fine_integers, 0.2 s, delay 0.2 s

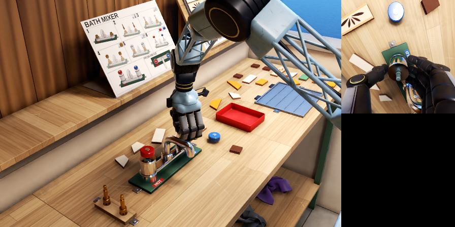R 757 -163 92, 1 0 -100, -90 44 0, 49, tips 0 -37 176, 30 32 178, 0 36 179, -30 31 178. Camera 111 793 820, 52 -70 -49, -81 -59 -2
75666,-16253,9154,-16643,26554,-13,4937,0,-3652,17607,3034,3190,17775,0,3615,17868,-3034,3116,17786

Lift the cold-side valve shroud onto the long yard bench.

75682,-16231,9079,-19383,24643,-8,3064,0,-1173,16846,3034,2116,17508,0,2125,17526,-3034,2036,17518
